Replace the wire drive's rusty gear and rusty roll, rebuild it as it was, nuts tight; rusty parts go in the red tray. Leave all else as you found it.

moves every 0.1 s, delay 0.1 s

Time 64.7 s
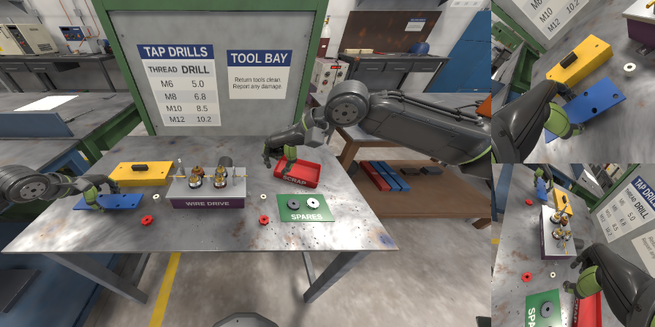C540 R522578340500600500418500557017t515524624i516570626m506543574r490540566l479539560e609543294 L388614339500600500500500400052t515487624i524420625m506420626r490458556l478459551e367557243 E500540

R463497509500495500500
R457497511500495501500
R454497512501495501500e460494522
R454498512501494500500
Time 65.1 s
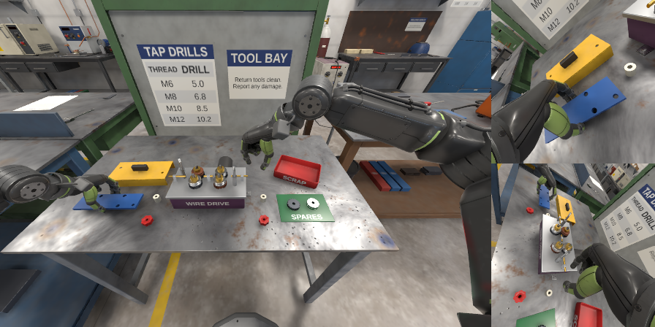C540 R506577344500600499414501551017t515524624i516570626m506543574r490540566l479539560e596542303 L388615339500600500500500400052t515487624i524420625m506420626r490458556l478459551e367557242 E500540

R454498511501494500500
R454499511500495501500
R454498512500495501500
R454499512501494501500e450500509
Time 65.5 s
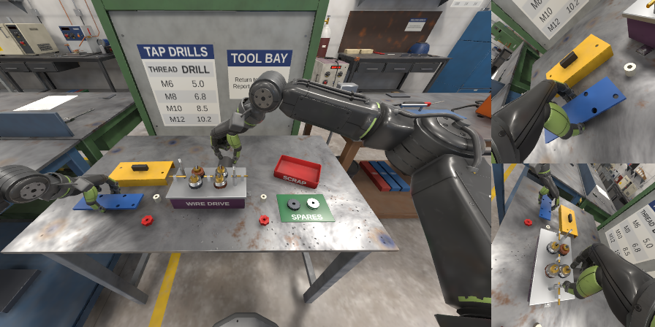C540 R485577350500600499410501544017t515524624i516570626m506543574r490540566l479539560e577541312 L389615339500600500500500400052t515487624i524420625m506420626r490458556l478459551e367557242 E500540

R455501512501494500500e449500505
R461507510501495500500
R470514507501497501500
R484517504
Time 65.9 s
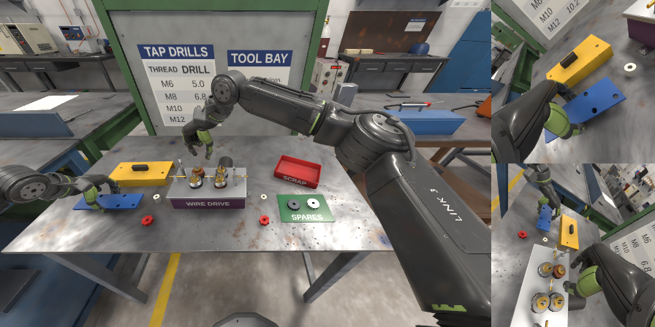C540 R466579356501600499407501536017t515524624i516570626m506543574r490540566l479539560e555542315 L389615339500600500500500400052t515487624i524420625m506420626r490458556l478459551e368557242 E500540

R497516501
R502509499
R502502499500499500500
R501498499500499500500
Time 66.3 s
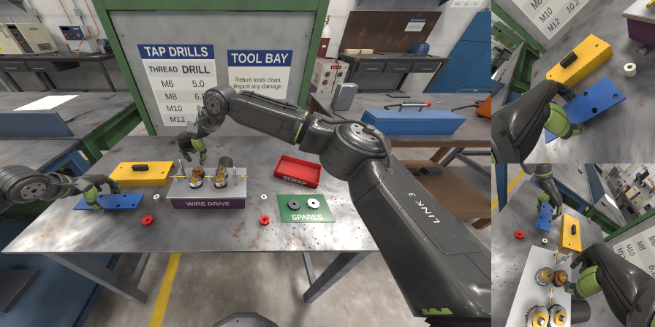C540 R461585357500600500406500535017t515524624i516570626m506543574r490540566l479539560e551546315 L389615339500600500500500400052t515487624i524420625m506420626r490458556l478459551e368557242 E500540

hold
hold
hold
hold
R502498499
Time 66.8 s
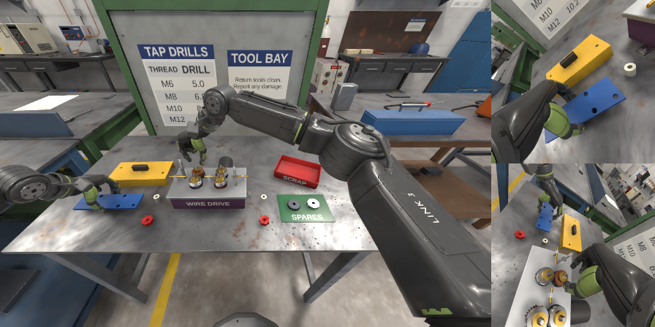C540 R461585357500600500406500534017t515524624i516570626m506543574r490540566l479539560e551547315 L389615339500600500500500400052t515487624i524420625m506420626r490458556l478459551e368557242 E500540

hold
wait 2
R501507498
R501515498t500505500i500494500
R501518499
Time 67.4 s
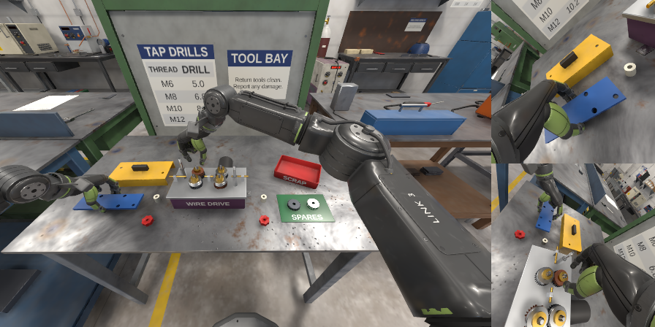C540 R461586357500600500406500534017t515524624i516570626m506543574r490540566l479539560e552547315 L389615339500600500500500400052t515487624i524420625m506420626r490458556l478459551e368557242 E500540

R501517499t500505500i500494500
R501510499t499505500i500493500
Rt500502500i500498500
Rt500506498i501492497m500500499l500500499
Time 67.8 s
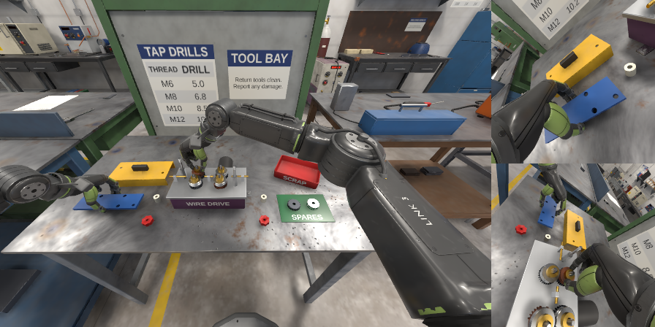C540 R461593357500600500406500534010t515529625i515564626m506543574r490540566l479539560e552551316 L389615339500600500500500400052t515487624i524420625m506420626r490458556l478459551e368557242 E500540

Rt501508497i501490496m500500497r500500498l500500498
Rt501511497i502487496r500500497l500500497
Rt501512497i502486496m500500497r500500497
R502498498t501513497i502486496m500500497r500500497l500500498
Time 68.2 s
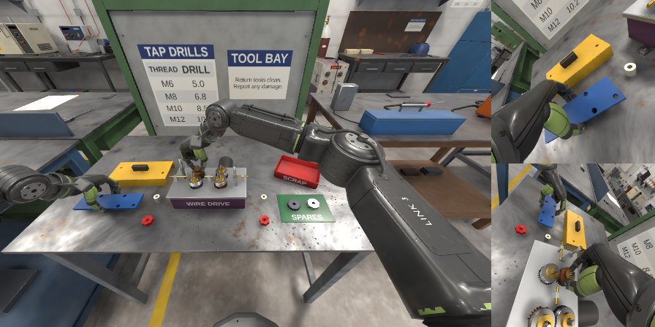C540 R461593357500600500406500534009t515529624i515563625m506544572r490540564l479539557e552551316 L389615339500600500500500400052t515487624i524420625m506420626r490458556l478459551e368557242 E500540

R502495498t501514497i502485496m500500497r500500497l500500498 Li498515497m501516496r500499499
R502490499t501515496i503483495m500500497l500501498e498493499
R501484499t501515495i503481494m500500497r500501497l501501498e497488498
R501481498t501516495i503480493m500500497l500501498
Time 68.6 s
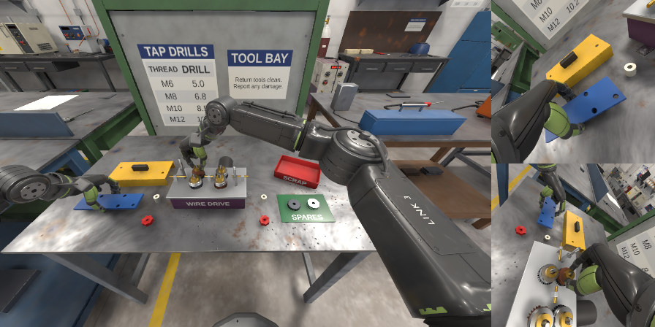C540 R462591357500600500406500534008t515531624i516563626m506544568r490540560l479540555e552550315 L389615339500600500500500400052t515487624i523420625m507420626r490457556l478459551e368557242 E500540

R502477498t501518495i503479493m500500497r500501498l500501498
R503474499t502519494m500500497r500501498l500501498
R512475497500501500500
R523478494500503500500
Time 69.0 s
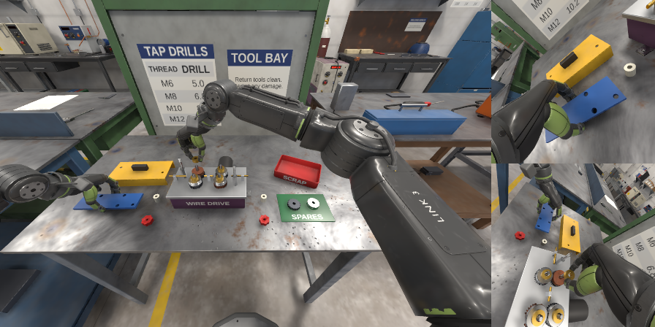C540 R462581357500600500406500534008t515529625i515562626m506544565r490542558l478541552e552544315 L389614339500600500500500400052t515487624i523420625m508420626r490457556l478459551e368557242 E500540

R537487492500504500500t502521493m500501498r499501498l500500499
R546495491500504500500e546496496
R550498490500505500500e549497493
R550499490500505500500e548501490
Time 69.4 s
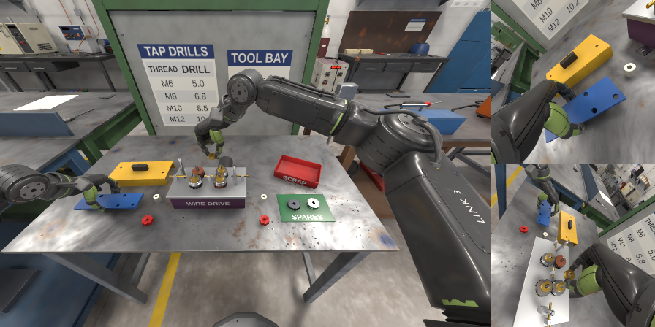C540 R479577354500600500408500540008t515530624i515562626m506545563r490542556l478542551e567541314 L389614339500600500500500400052t515487624i523420625m508420626r490457556l478459551e368557242 E500540

R549500490499505500500e546502487
R549500489499505500500
R549503489500505500500
R548508490500505500500
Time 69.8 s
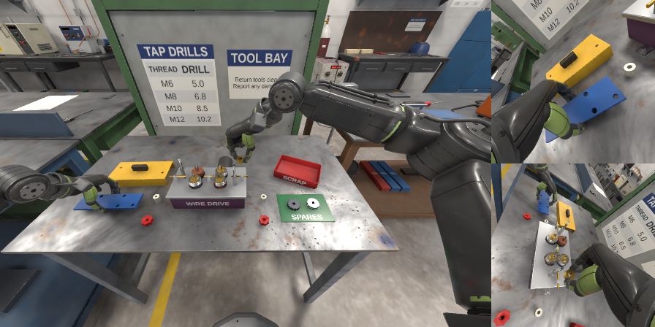C540 R500577350500600501412499547008t515530624i515562626m506545563r490542556l478542551e588542308 L389615339500600500500500400052t515487624i523420625m508420626r490457556l478459551e367557242 E500540

R547514491499504500500
R545519492499504499500e536511477
R543522491500504499500e534511475
R543523491500504500500e532511473
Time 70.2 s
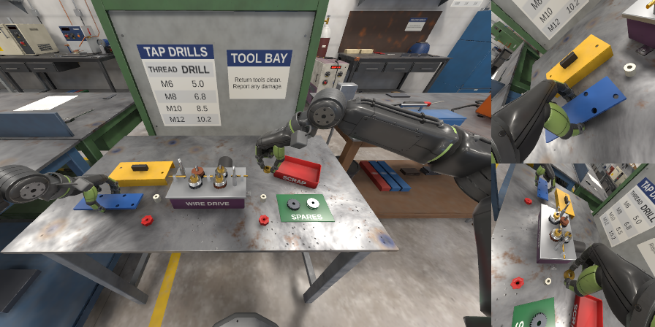C540 R520585346500600500415500553008t515530624i515562626m506545563r490542556l478542551e605547298 L388615339500600500500500400052t515487624i523420625m508420626r490457556l478459551e367557242 E500540

R543524491500505500500
R543524491500505500500
R543524491499504500500
R542523492499504499500t501520493i504479492r500501500
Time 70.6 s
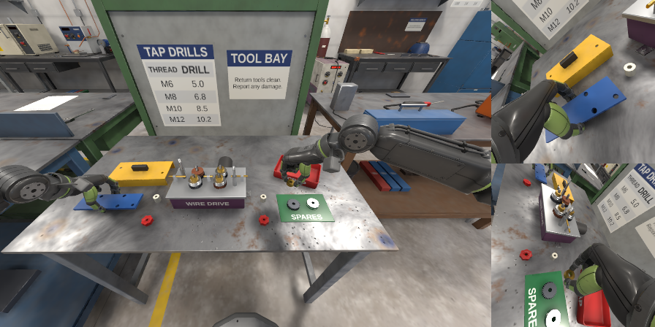C540 R539596342499600500419499559008t515530624i515562626m506545563r490542556l478542551e619552285 L388615339500600500500500400052t515487624i523420625m508420626r490457556l478459551e367557242 E500540

R540522493500504499500
R537520493500503500500
R528515494500503500500
R519509496
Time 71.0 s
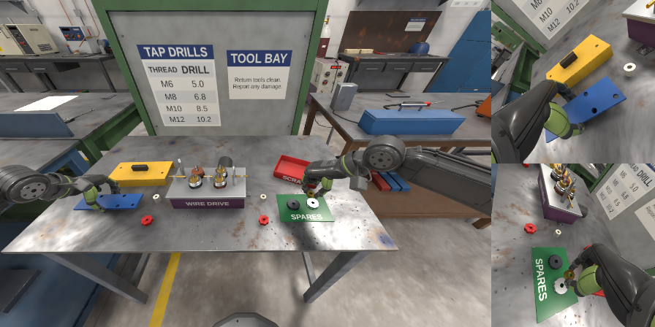C540 R555605339500600500423500564008t514530624i517562626m506545563r490543556l478542551e627557272 L388615339500600500500500400052t515487624i523420625m508420626r490457556l478459551e367557243 E500540

R509504497
R503500499t503520494
hold
hold
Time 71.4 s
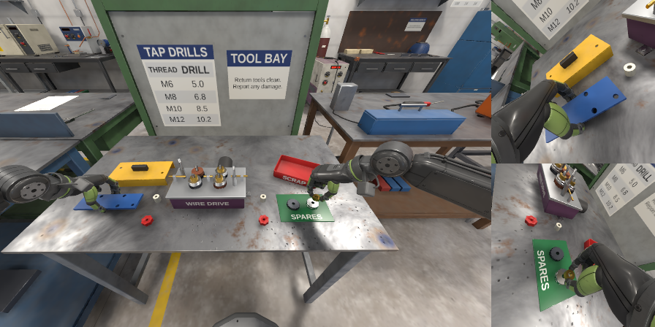C540 R559607338500600500423500564008t514530624i517562626m506545563r490543556l478542551e629558268 L388615339500600500500500400052t515487624i523420625m508420626r490457556l478459551e367557243 E500540

hold
hold
R500499499t504520494i502480493 Lt503470493i499514498m498516496
R500500499
R500500499
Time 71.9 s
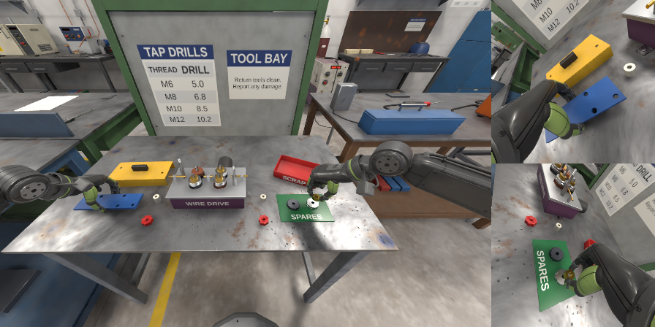C540 R559607338500600500423500564009t515530624i516562626m506545563r490543556l478542551e629558268 L388615339500600500500500400052t515487624i524420625m507420626r490457556l478459551e367557243 E500540

hold
hold
R500505500
R500511501
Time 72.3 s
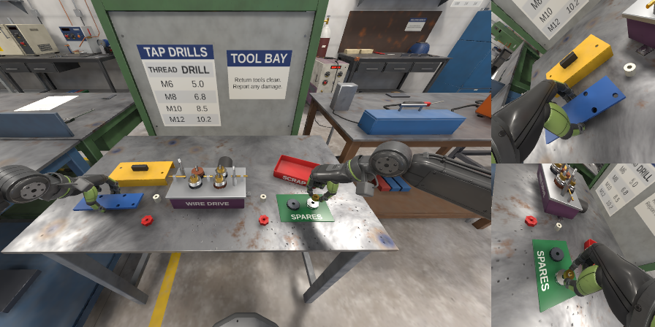C540 R558608339500600500423500564009t516530625i516562626m506545562r490543556l478542551e629558268 L388615339500600500500500400052t516487624i524420625m506420626r490457556l478459551e367557243 E500540

R500514501
R500512500t502515496i502485495
R501507499t500505499i500495499
Rt500499500i500501500
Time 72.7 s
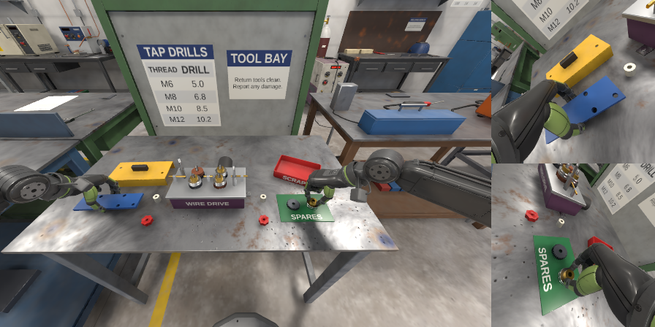C540 R558613339500600500423500564009t517529625i516562626m506545562r490543556l478542551e628560269 L388615339500600500500500400052t516487624i524420625m506420626r490457556l478459551e367557243 E500540

R501500499t500497500i500503500
Rt500496500i500505500
Rt499491499i499511499m500499505r500498503l500500503
Rt499494499i499508499m500499506r500497504l500499503
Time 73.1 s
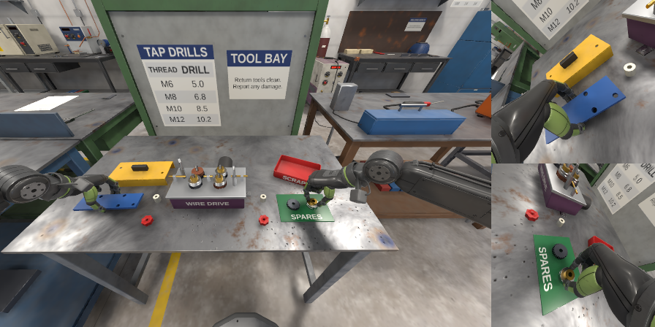C540 R558614339500600500423500564015t516525625i516566626m506545563r490543556l478542551e628560269 L388615339500600500500500400052t516487624i524420625m506420626r490457556l478459551e367557243 E500540

Rt499497500m500501507r500498507l501498506
Ri500500499m500500506
Ri500499500m500500505r500499503l500500503
Rm500499504r500500502l500500502 Lt501470493
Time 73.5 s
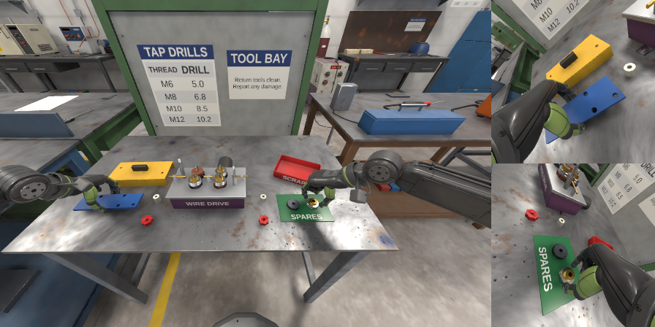C540 R558614339500600500423500564022t515521625i515573625m506544571r490540563l479540557e628560269 L388615339500600500500500400052t516487624i524420625m506420626r490457556l478459551e367557243 E500540

Rr500500502
Rr500500502
Rl501500501
R501496499r500500501
R501492499
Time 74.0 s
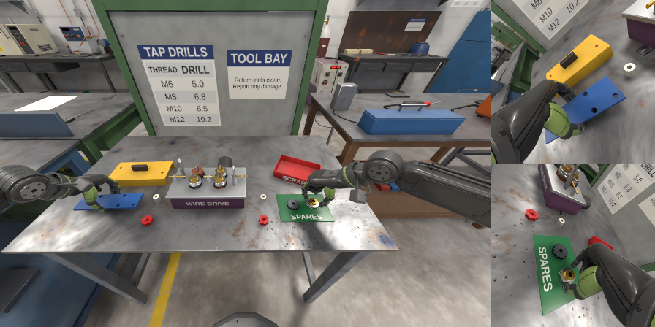C540 R558614339500600500423500564022t515521625i515572625m507543574r490540566l479540559e628560269 L388615339500600500500500400052t515487624i524420625m506420626r490457556l478459551e367557243 E500540

R501488499
R499484500t500495500i500505500l500499500e501493500
R491479501e497491508
R481474503500498501500e492492515
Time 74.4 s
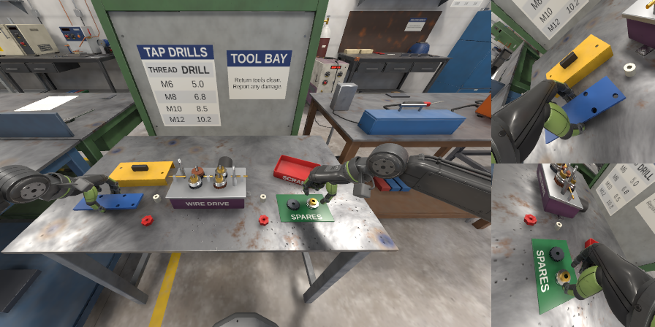C540 R557608339500600500424500564025t515519625i515575625m507544574r490540566l479539559e628558269 L388615339500600500500500400052t515487624i524420625m506420626r490457556l478459551e367557243 E500540

R469473505500497500500e487492525
R460473507500496500500e481489532
R456475507500495500500
R456475507500495500500
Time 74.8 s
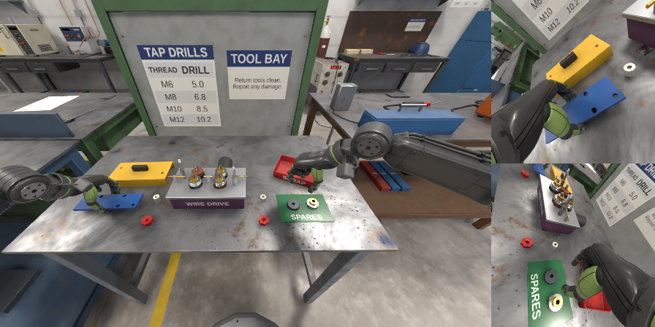C540 R543596342500600500420500560029t515516625i515577625m507544574r490540566l479539559e623554279 L388615339500600500500500400052t515487624i524420625m506420626r490457556l478459551e367557243 E500540

R456474507501496501500
R456475507501496501500
R457475506500495500500e466484529
R456475506500495500500e464484527
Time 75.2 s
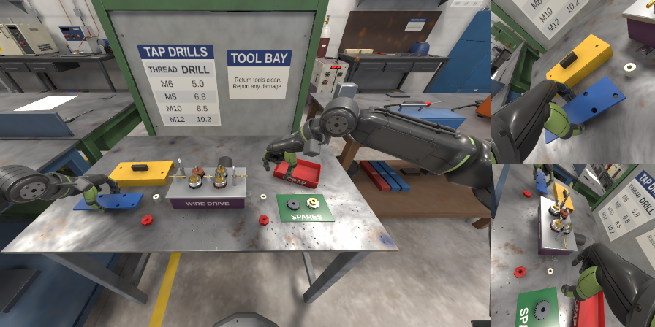C540 R523586346500600500416500555029t515516625i515577625m507544574r490540566l479539559e611549294 L388615339500600500500500400052t515487624i524420625m506420626r490457556l478459551e367557242 E500540

R455479507500495500500e462487525
R454483508500495500500e459488523
R453489508501495501500e457491521
R451494508501495501500
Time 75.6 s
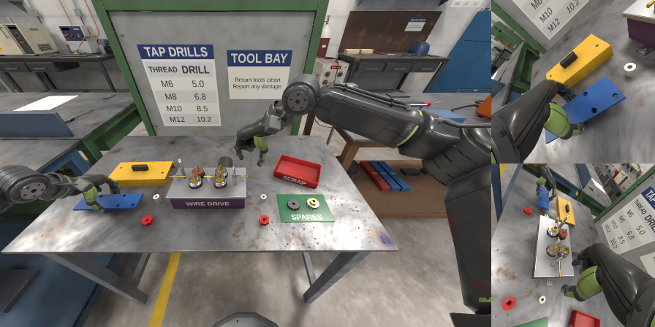C540 R502577350500600499412501548029t515516625i515577625m507544574r490540566l479539559e594543305 L388615339500600500500500400052t515487624i524420625m506420626r490457556l478459551e367557242 E500540

R451498508501495501500
R451499508501495501500
R451499508500495500500
R452499508500495500500e447498506
